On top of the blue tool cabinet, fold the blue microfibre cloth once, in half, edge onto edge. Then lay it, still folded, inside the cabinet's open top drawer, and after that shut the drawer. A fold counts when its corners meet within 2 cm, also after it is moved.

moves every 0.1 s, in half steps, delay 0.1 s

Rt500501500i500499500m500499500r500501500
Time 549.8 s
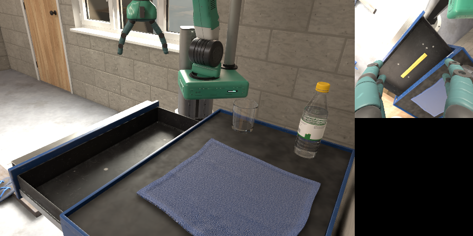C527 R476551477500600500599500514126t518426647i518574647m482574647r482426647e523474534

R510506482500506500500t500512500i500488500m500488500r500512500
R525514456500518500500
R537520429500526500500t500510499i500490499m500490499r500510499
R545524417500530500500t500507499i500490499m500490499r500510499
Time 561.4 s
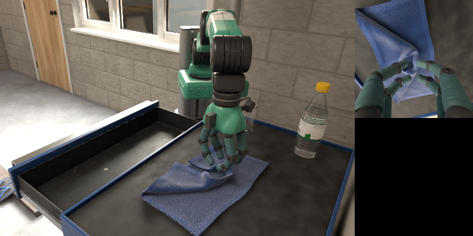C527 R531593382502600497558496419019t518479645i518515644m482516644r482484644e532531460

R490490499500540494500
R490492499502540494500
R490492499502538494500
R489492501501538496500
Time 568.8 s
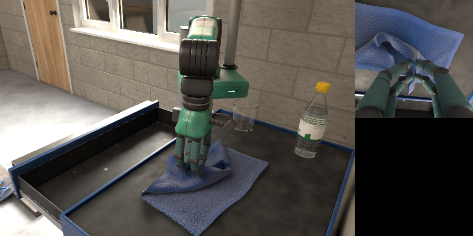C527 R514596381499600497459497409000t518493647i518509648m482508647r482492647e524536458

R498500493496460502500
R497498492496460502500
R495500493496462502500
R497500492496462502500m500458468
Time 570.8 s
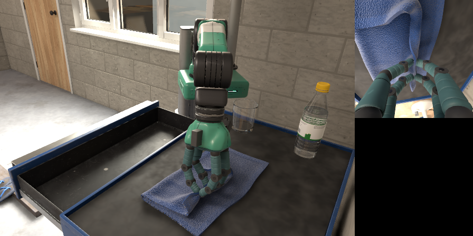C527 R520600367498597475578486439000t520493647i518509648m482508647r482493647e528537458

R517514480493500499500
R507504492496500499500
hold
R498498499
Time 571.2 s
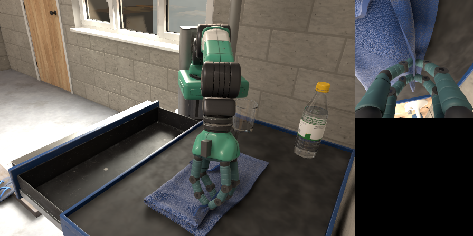C527 R524603361498595468581483444000t521493647i518509648m482507647r482493647e530540456

hold
hold
hold
hold
R500498500t498527483i500461472m500462473r500536474
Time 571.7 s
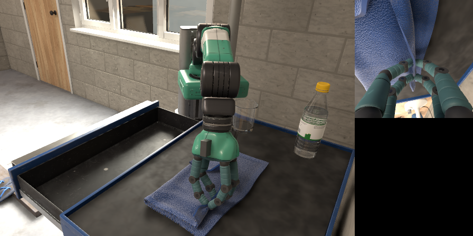C527 R524603361499595468581482444000t521493647i518509648m482507647r482493647e530540456

Rt498509493i500481488m500483488r500516489
R505496497t498487499i500509497m500510498r500489498
R512496492t498479500i500519499m500520499r500480500
R516496487497500500500t499478502i500523501m500523501r500477502
R516498487494500500500t500488501i500515501m500515501r500485501
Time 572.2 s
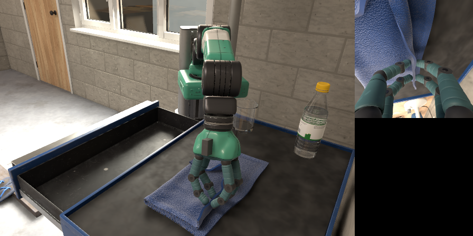C527 R525602360499595468581482444015t519483646i518514645m482514645r482485645e530541456

R516496487494500500500t500497500i500505500m500505500r500495500
R515494489494502500500
R509482492494508498500t500501500m500499500
R503466503494514495500
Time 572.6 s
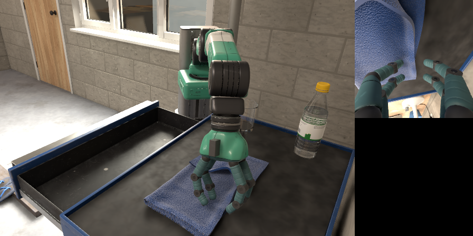C527 R528602358498594465581481445041t519471647i518529646m482529646r482471646e532542456

R500458513495524490500
R500460518496532489500
R500472521502536489500
R501484527506536487500
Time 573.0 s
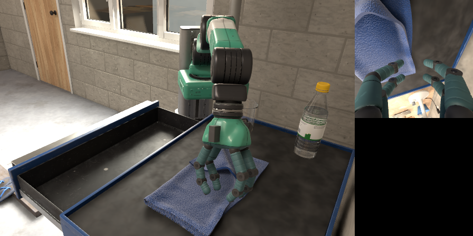C527 R529594359498592462570474434040t519472647i518528646m482528646r482471646e533533459

R499492528509536487500
R499492531509536487500
R501490530508534488500
R501490530508534488500
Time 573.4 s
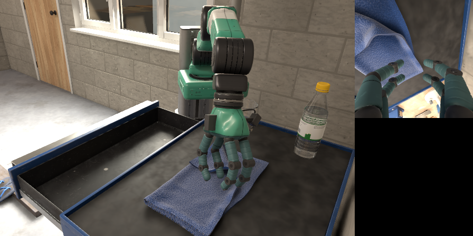C527 R529592364497594466551472419040t519472647i518528646m482528646r482471646e533527461

R499492528509536487500
R499492528509536487500
R499492528509536487500
R499490528508536488500
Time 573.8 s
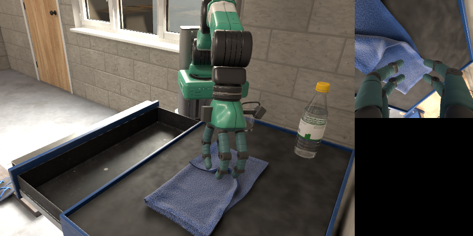C527 R529590371498596473523474406040t519472647i518528646m482528646r482471646e533523464

R499492531509536487500
R499492531509534487500
R499492528509534487500
R499492528508534488500
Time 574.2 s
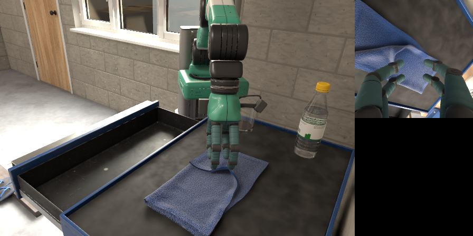C527 R529588378501598479496479402040t519472647i518528646m482528646r482471646e532518466

R501492530508536488500
R501490530509536487500
R498492530509536487500
R499492528509536487500
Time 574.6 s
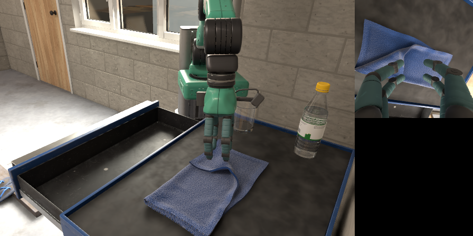C527 R529586384505598483470486406040t519472647i518528646m482528646r482471646e531514469

R498492530509536487500
R499490528509534487500
R498494527509532489500
R500494524508528491500
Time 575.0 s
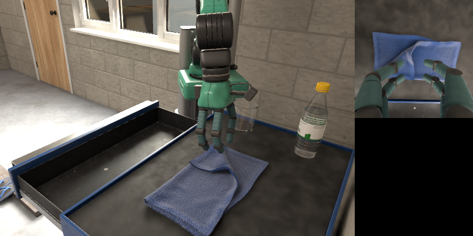C527 R529585390511599487447495416040t519472647i518528646m482528646r482471646e529510472

hold
R500498506501506498500
hold
hold
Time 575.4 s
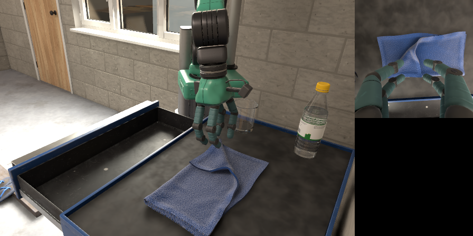C527 R529584393513599489436500423040t519472647i518528646m482528646r482471646e528508474

R493522505500492500500
R486546507500484500500
R484560510500480500500
R485558508498482499500
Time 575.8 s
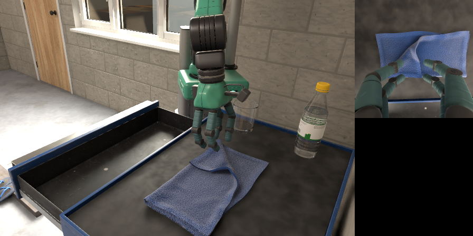C527 R528588394513599490440500420040t519472647i518528646m482528646r482471646e527509473

R491554508500486500500
R493548505
R499542502
R500536500
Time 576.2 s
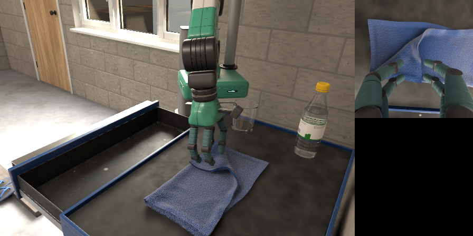C527 R526599395515599491448500415040t519472647i518528646m482528646r482471646e526512471

R500520500
hold
hold
hold
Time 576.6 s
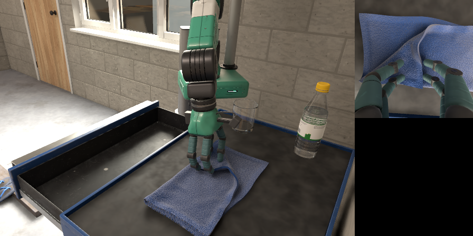C527 R526604395515599491448500415040t519472647i518528646m482528646r482471646e526513470

Rt500505500i500496500m500496500r500504500
hold
Rt500505500i500496500m500496500r500504500
Rt500505500i500496500m500496500r500504500
Rt500505500i500496500m500496500r500504500
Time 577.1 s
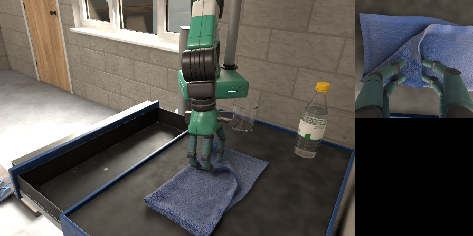C527 R526604396514599491448500415032t519477647i518525646m482524646r482475646e526513470

Rt500505500i500496500m500496500r500504500
Rt500505500i500496500m500496500r500504500
Rt500505500i500496500m500496500r500504500
Rt500505500i500496500m500496500r500505500
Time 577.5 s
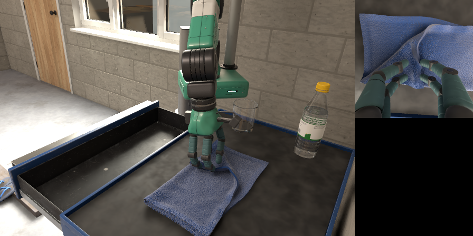C527 R526604396514599491448500415021t519483647i518520646m482520646r482479646e526513470

Rt500505500i500496500m500496500r500505500
Rt500505500i500496500m500496500r500505500
Rt500505500i500496500m500496500r500505500
Rt500505500i500496500m500496500r500505500
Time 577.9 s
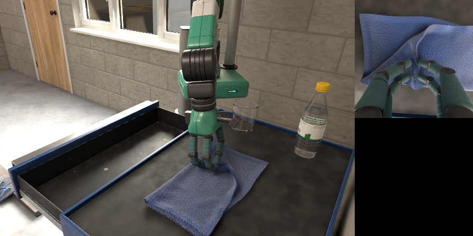C527 R526604395514599491448500415010t519489647i518516646m482515646r482484647e526513470

Rt500505500i500496500m500496500r500505500
Rt500505500i500496500m500496500r500505500
Rt500505500i500496500m500496500r500505500
Rt500504500i500496500m500495500r500506500
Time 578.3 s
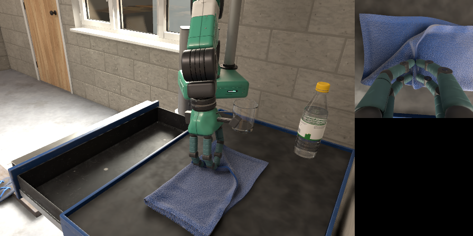C527 R526604395514599491448500415000t519496647i518511646m482511646r482489647e526513470

Ri500495500m500495500r500506500
R502494501502500504500i500495500m500494500r500507499
R503480505506500511500i500494499m500492499r500509498
R506468511510500516500i500493499m500491498r500509498
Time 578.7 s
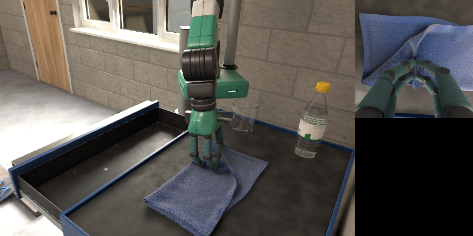C527 R526604396514599491448500415000t519497648i518510648m482510648r482491648e526513470

R509462513513498522500i500492499m500495498r500505498
R508468512511500518500i500491499
R505484504506500511500t500508496i500489495m500486494r500514494
Rt500520489i500473484m500470484r500530483
